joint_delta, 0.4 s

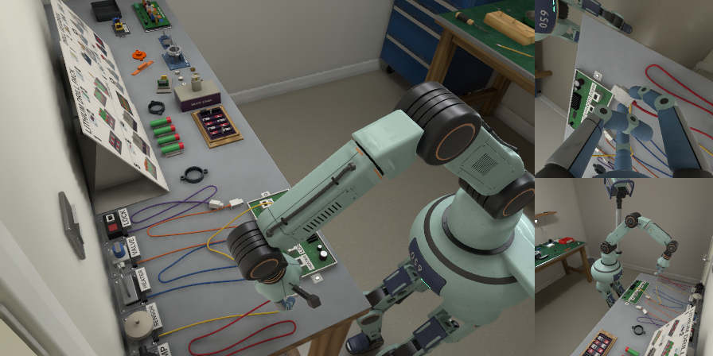R joints -5 33 84 -5 76 7, 459 25 95, -36 -10 -93, 93 -1 -36, 26, tips 0 28 103, 18 7 149, -15 6 149. Torso joints 261. Base. Camera 672 410 901, -25 -64 -73, -94 33 3

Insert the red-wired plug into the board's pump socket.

R527361679413306532485t500500500i488497495m512498496 B500500500
